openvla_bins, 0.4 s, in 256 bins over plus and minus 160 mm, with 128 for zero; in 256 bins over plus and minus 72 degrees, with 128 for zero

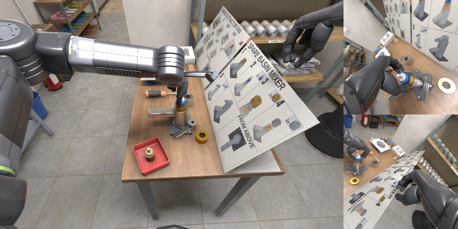R 306 -136 410, 1 68 74, -28 -71 65, 10, tips 15 34 124, 24 60 125, 6 59 125, -10 41 66, -22 39 59. L 33 -56 596, 1 67 74, -20 73 -66, 39, tips 15 -17 124, 24 -71 126, 7 -71 125, -10 -42 57, -22 -41 52. Base. Head 13 46. Camera 547, -1 -67 -74

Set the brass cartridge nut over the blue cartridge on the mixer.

128 128 128 128 128 128 27 128 128 128 128 128 128 128 128 128 128 128 128 128 128 128 148 125 97 128 130 130 224 128 141 128 128 113 128 128 114 128 128 130 133 128 128 131 128 128 128 128 128
